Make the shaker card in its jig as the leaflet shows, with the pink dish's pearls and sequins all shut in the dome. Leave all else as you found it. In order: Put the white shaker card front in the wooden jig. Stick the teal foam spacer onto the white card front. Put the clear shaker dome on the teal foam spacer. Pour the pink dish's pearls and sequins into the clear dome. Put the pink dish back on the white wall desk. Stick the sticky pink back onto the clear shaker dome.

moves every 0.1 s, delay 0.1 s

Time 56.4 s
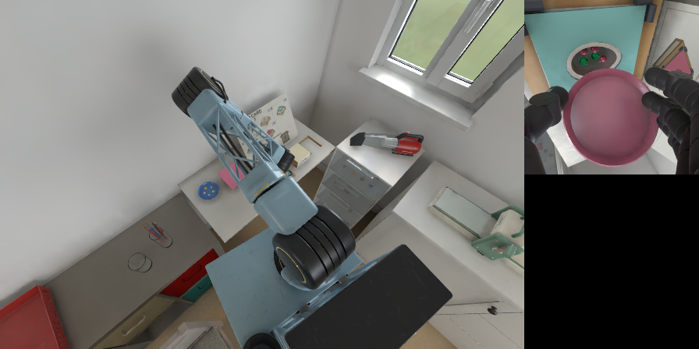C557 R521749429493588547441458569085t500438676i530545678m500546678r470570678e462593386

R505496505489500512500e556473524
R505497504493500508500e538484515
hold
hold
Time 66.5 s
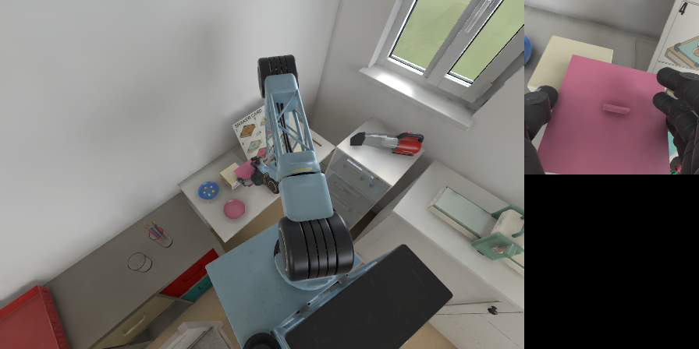C557 R486749420446557562567484572111t500426676i530558678m500560678r470581678e512598405

R550506504
R549508507e529508503
R546510509
R542511510
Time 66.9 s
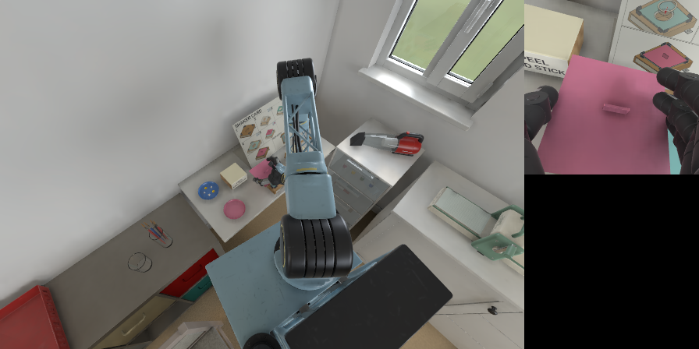C557 R507752422446557562567485573111t500426676i530558678m500560678r470581678e527601406

R533513510500500500500
R522513508
R510509505
hold
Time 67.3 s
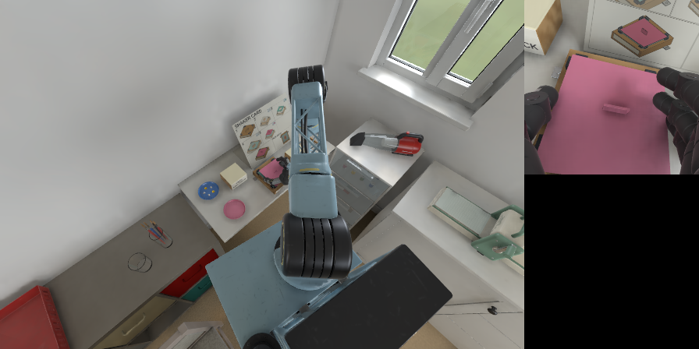C557 R520757426446557562567485573111t500426676i530558678m500560678r470581678e537607406

hold
hold
hold
R497501502
R494503504500499500500
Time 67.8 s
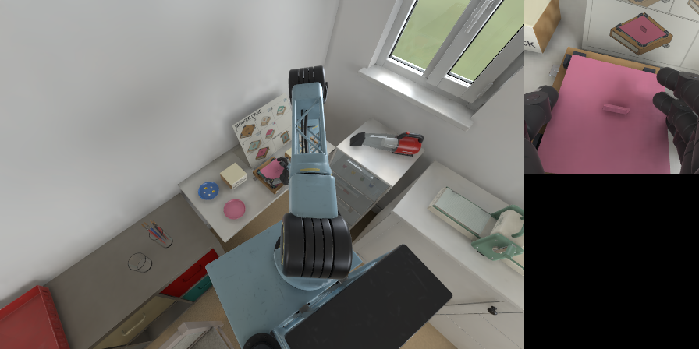C557 R520758426446557562567485573111t500426676i530558678m500560678r470581678e537608406

R493505504
R494506503
R496506502
R498505501
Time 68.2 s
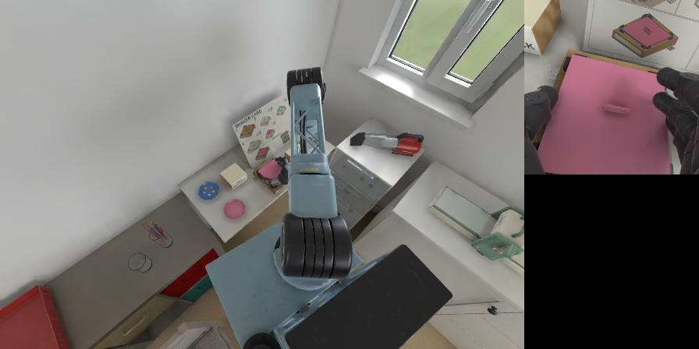C557 R517760428445557561566485573111t500426676i530558678m500560678r470581678e536609407

hold
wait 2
R500500500t500502500r500496501
Rt500501500r500500501
Rt500499500i500501500m500501500r500501500
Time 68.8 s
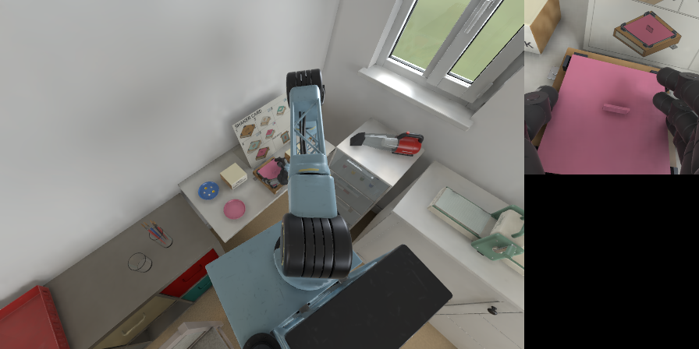C557 R517761428445557561566485573111t500425676i530558678m500560678r470581678e536610407

hold
Rt500498500i500502500m500502500r500501500
Ri500502500m500502500
Rt500495500i500506500m500506500r500505500
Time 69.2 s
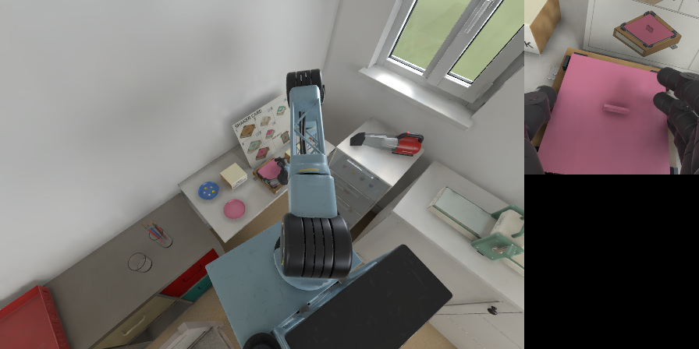C557 R517761428445557561566485573113t500424676i530559678m500560678r470583677e535611407

Rt500494500i500513500m500513500r500507500
Rt500492500i500518500m500518500
Rt500493500i500516500m500516500r500503501
Rt500496500i500512499m500510499
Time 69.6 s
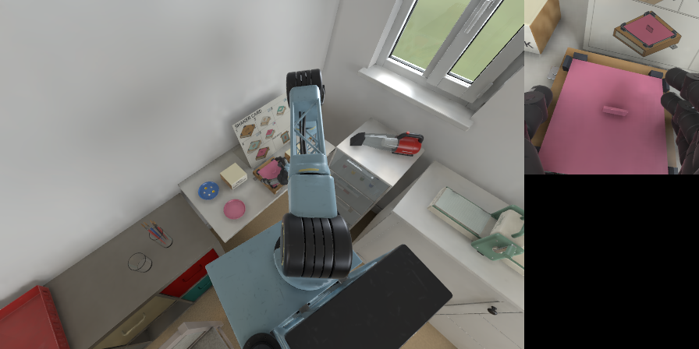C557 R517761428445557561566485573131t500418676i530571679m500573679r470590677e535610407

Rt500499500
hold
Rm500501500
Rr500499500
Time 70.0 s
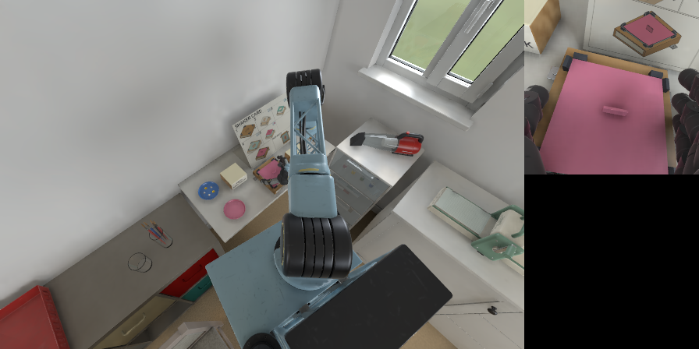C557 R517761428445557561566485573145t500415676i530583678m500583678r470591678e535610407

Rr500498500
Rr500497500
hold
Rr500498500
R500497500t500503500i500496500m500497500r500498500
R500492500t500507500i500493500m500493500r500495500e495492500
R501490500500499500500t500510500i500490500m500490500r500492500
R501491500501499499500t500510500i500489500m500489500r500490499
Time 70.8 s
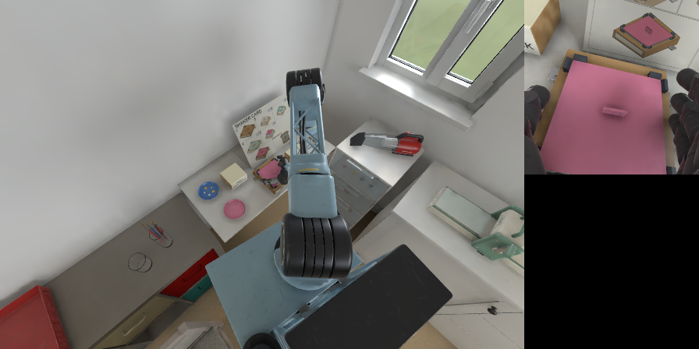C557 R517760428445557561566485573139t500417676i530579678m500580678r470585679e535609407

R501494500501499499500t500508500i500489500m500489500r500490499
R500495501501498499500t500506500i500489500m500489500r500490499
R500496501501498499500t500505500i500489500m500489500r500490500
R501496501501499498500t500506500i500489500m500489500r500489500
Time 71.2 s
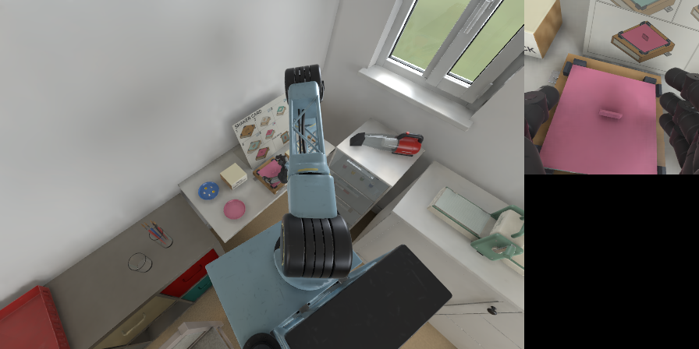C557 R517757429445557561564483574115t500427676i530566678m500566678r470572678e534607406

R501497500502499498500t500507499i500488500m500489500r500489500
R500500500t500508500i500488500m500488500r500489500
R500503501501499499500t500509500i500489500m500488500r500489500
R501503501501498499500t500510500i500495500m500495500r500488500
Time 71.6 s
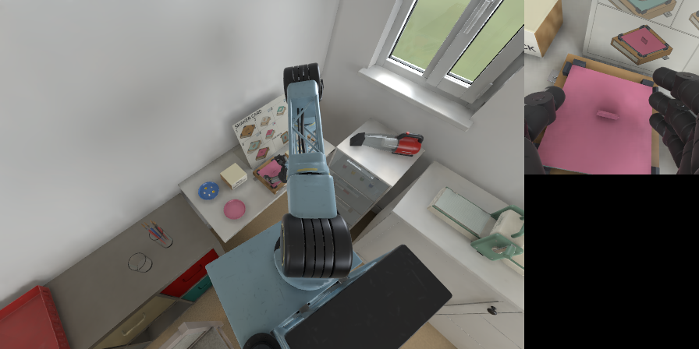C557 R517756429445557561563480575095t500434676i530552678m500553678r470559678e533606407

R501503500501498499500t500510500i500496500m500495500r500489500
R501503500501499499500t500510500r500495500
R501503501501499499500t500510500m500498500r500496500
R501503501501500499500t500502500i500498500m500498500
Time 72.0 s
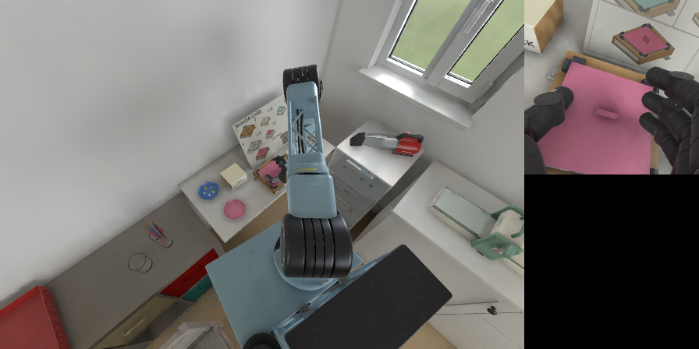C557 R518757429445557561561478576077t500445676i530546678m500545678r470547678e533607407

R500503500t500511498i500493499m500493499r500491499
R500503499t500502500i500499500m500499500r500499500
R500504500t500503500i500499500m500499500r500499500
R500504500i500503501m500503501r500503501
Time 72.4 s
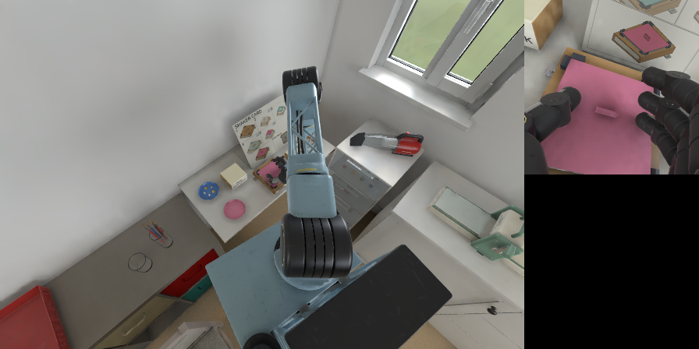C557 R518759429445557561560476576064t500453675i530541677m500541678r470542677e533609407

R500504500m500502500
R500504500i500502500m500502500
R500506500
R500507500
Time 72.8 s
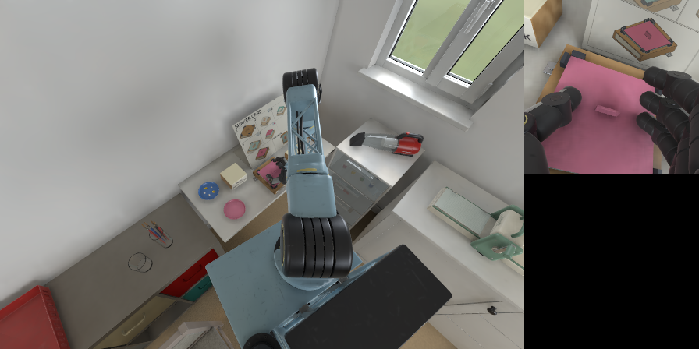C557 R518760430445557562560476576067t500453676i530544678m500544678r470544678e533610407

R500508500r500501500
R500509500
R500510501
Rr500500501
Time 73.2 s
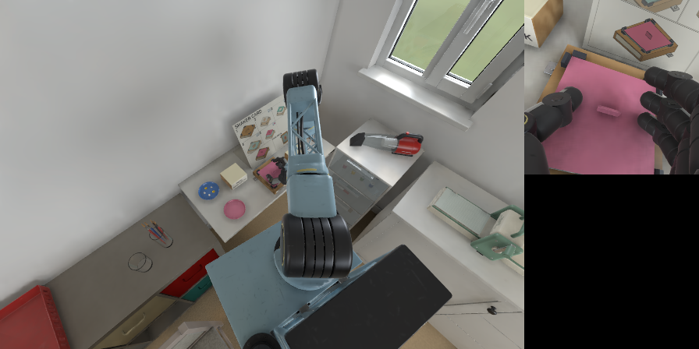C557 R518760430445556562560476576067t500454675i530544678m500544678r470545677e533611408

hold
hold
R501495501t500495501i500503500m500504500r500503502
R503479500t500490501i500507500m500507500r500508502e496477498
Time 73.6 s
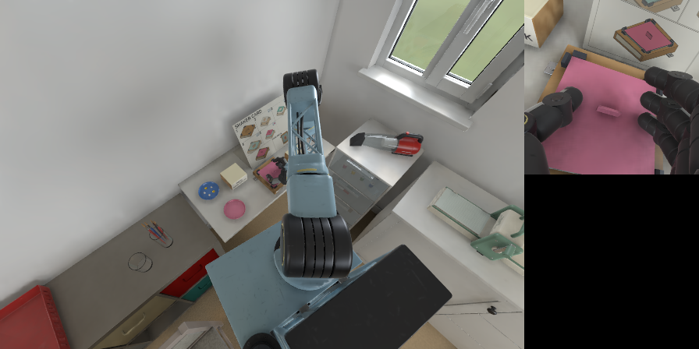C557 R518760430445556562560476576067t500454676i530544678m500544678r470545678e533611407

R508464494t500488500i500510500m500510500r500510500
R516457486t500488500i500512500m500511500r500510499
R523460482t500489500i500512500m500512500r500510499
R525465481t500489500i500512500m500512500r500511500
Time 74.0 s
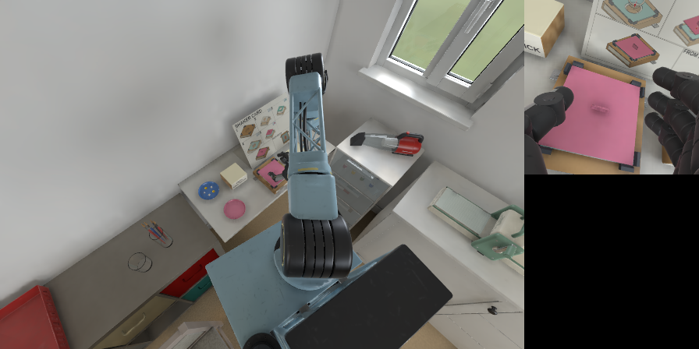C557 R523745426446557562561476576090t500442676i530556678m500555678r470556678e534598406

R522472483t500488500i500511500m500512500r500511500e512478494
R517479487t500488500i500511500m500511500r500512500
R508489493t500490500i500509500m500508500
R503497498
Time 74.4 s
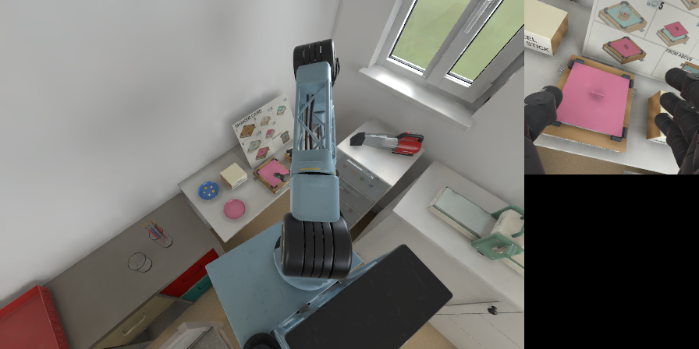C557 R532734419446557561561476576117t500429676i530569678m500570679r470570678e539587403

hold
hold
hold
hold
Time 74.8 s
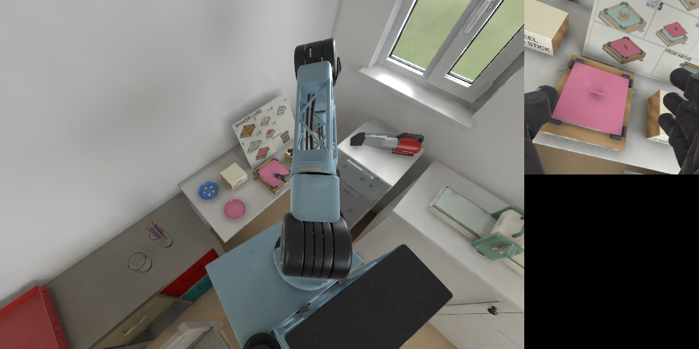C557 R532733418445557561561476576124t500425676i530573678m500572679r470572678e540586402

hold
hold
hold
hold
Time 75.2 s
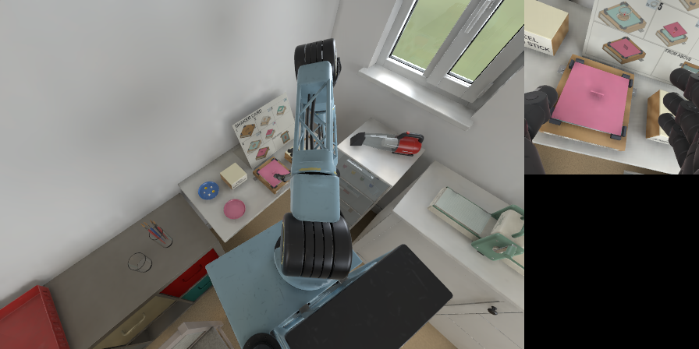C557 R532733418445557561561476576124t500425676i530573678m500572679r470572678e540586402

hold
hold
hold
hold
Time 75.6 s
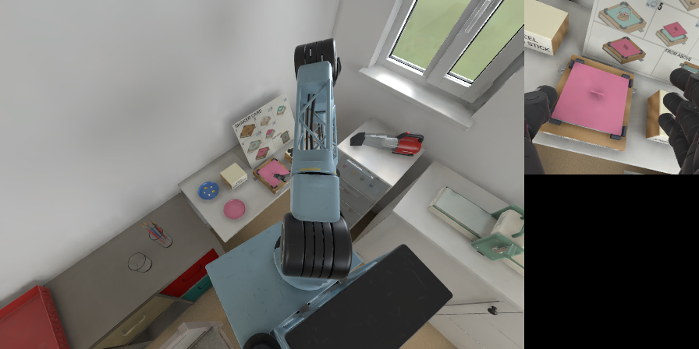C557 R532733418445557561561476576124t500425676i530573678m500572679r470572678e540586402

done
